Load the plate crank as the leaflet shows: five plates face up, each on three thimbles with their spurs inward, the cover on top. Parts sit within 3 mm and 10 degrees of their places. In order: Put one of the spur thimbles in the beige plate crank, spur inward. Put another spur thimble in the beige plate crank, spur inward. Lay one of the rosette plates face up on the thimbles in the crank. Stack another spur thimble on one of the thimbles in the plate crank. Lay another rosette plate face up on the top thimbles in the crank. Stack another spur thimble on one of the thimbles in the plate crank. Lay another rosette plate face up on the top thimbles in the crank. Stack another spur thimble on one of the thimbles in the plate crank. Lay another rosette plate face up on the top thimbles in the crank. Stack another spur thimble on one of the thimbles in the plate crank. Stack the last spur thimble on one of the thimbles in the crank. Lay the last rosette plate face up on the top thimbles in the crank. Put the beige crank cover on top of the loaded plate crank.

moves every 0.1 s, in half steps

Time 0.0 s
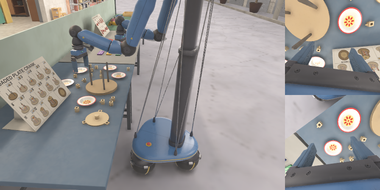C531 R456623639500600500460500408094e532589631 L402623538500600500460500408094e479586532

hold
R500494503500504503500 L500488503500500503500
R498484509502510507460 L499472507501500506500
R496482523507522514460 L517466517501500508500
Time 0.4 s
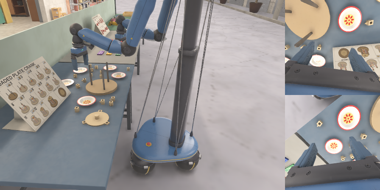C531 R455621640496600501455500410081e532589631 L402619539497600500460499408094e479586532

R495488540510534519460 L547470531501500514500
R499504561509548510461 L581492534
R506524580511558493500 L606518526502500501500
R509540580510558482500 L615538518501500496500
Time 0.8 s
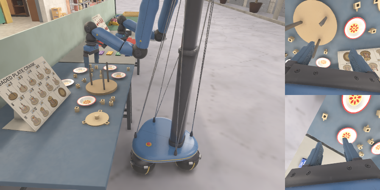C531 R455623652494599510429503429054e533589632 L417619545491600501460497408094e495590532

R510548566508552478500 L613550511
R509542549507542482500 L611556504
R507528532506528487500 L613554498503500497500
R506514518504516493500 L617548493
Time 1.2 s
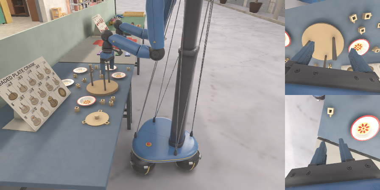C531 R457632664512598514412517456035e527587635 L442630546494600501460499408094e522590526

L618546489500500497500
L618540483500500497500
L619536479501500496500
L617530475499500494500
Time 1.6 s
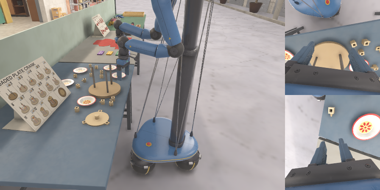C531 R458632665513598514411518458035e526587635 L468639543496600501461500408094e547582517

L618522471
L615514468498500496500
L607506464
L585500469500500497500
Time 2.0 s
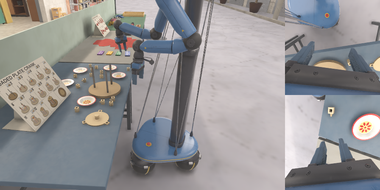C531 R458632664513598514411518458035e526587635 L496642535499600500461500408094e566567506

R500500500 L559498479500500497500
L532498490500500497500
L511500496
hold
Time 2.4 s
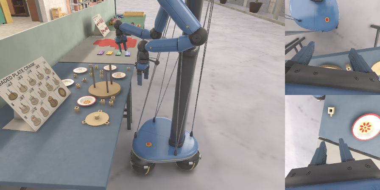C531 R458632664513598514411518458035e526587635 L502642533500600500461500408094e572560502

R500500500
hold
B501500503
B502499510
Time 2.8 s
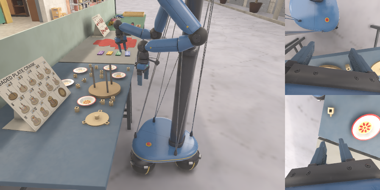C531 R457632664513598514411518457035e526587635 L502642533500600500461500408094e572561503

B504498519
B507498529
B510498538
B512497547
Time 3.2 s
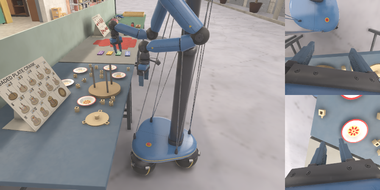C531 R446632657512598516416518449035e518587635 L503642530500600500470500404094e575561507

B513496555
B515496562
B516496567
B517496572
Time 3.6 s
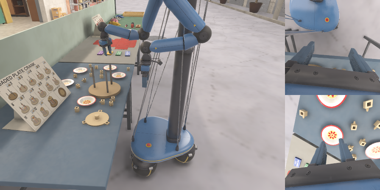C531 R425632639508598518427518434035e501587632 L506642526500600500489500401094e581561517

B518496576
B519496578
B520495579
B520495580
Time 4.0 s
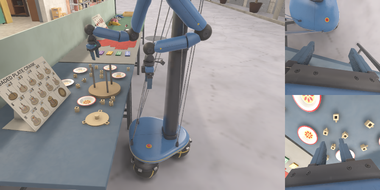C531 R405632612504598519445518418035e481587624 L511642522500600500513500401094e586561531

B519496579
B518496576
B517496572
B516496568
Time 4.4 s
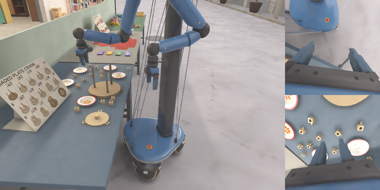C531 R393632583500598520465518408035e464587611 L516642519500600500536500407094e588561545

B515496562
B513496555
B511497547
B509498538
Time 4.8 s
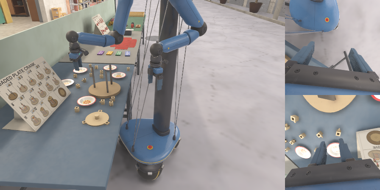C531 R388632561497598519481518404035e453587600 L520642518500600500550500413094e587561556

B507498529
B505498520
B502499510
hold
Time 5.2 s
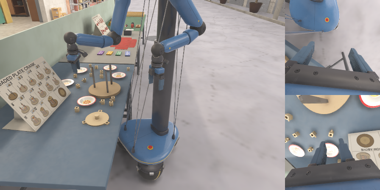C531 R388632554496598519485518403035e450587595 L522642517500600500554500416094e586561560

hold
hold
hold
hold
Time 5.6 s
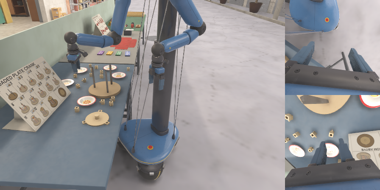C531 R388632555495598519485518403035e450587595 L522642518500600500554500416094e586561560

R500502500 L500502500
R500510500e500512500 L500510500e500512500
R500526500e500528500 L500526500e500528500
R500542500e500540500 L500540500e500540500
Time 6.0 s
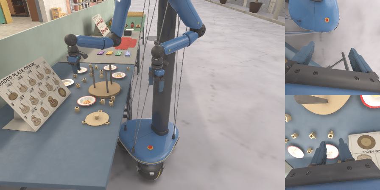C531 R388637555495598519485518403035e450590595 L522647518500600500554500416094e586563560

R500550500e502542501 L500550500e498544499
R500548500e502542501 L500548500e498544499
R500544500e500542500 L500544500e500542500
R500538500e500542500 L500538500e500540500
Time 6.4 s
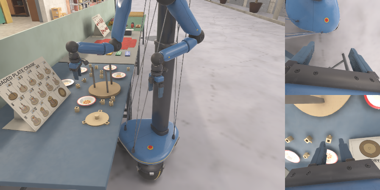C531 R388646554495598519485518403035e450599595 L522656518500600500554500416094e586573559

R500526500e498540499 L500528500e502538501
R500510500
hold
hold
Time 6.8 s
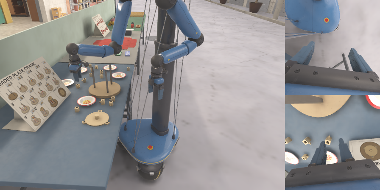C531 R388649554495598519485518403035e450604595 L522659518500600500554500416094e586578560

hold
hold
R493502515503510503500
R482502532505524507500
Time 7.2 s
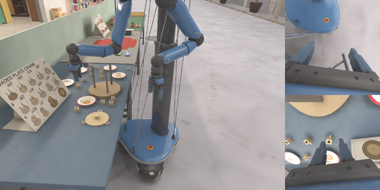C531 R387650557495598521480519404035e450604595 L522659518500600500554500416094e586578560

R468502557508542512500
R457502576514558517500
R450500591517568520500
R448498600521570522500
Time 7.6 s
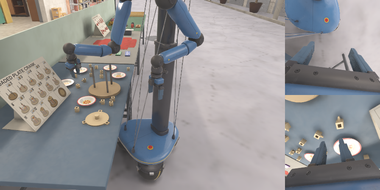C531 R377650574495594533438523425035e447604597 L522659518500600500554500416094e586578560

R450496604522572524500
R453498604524572525500
R457504602527570527500
R462514596527568530500
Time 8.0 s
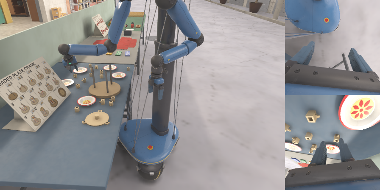C531 R367651596501586551405517473035e441602599 L522659518500600500554500416094e586578560

R467528590527562530500
R475540578524554528500
R482542550516536521500
R491538524508518512500
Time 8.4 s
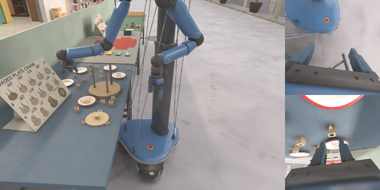C531 R362659610506578562400501508035e434599600 L522659518500600500554500416094e586578560

R498522509
hold
hold
hold
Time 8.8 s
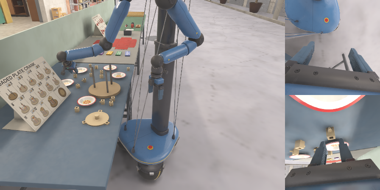C531 R362661611506578563400500509035e433599600 L522660518500600500554500416094e586578560

R500514497500502500500
R500528497
R500532497
R500528500
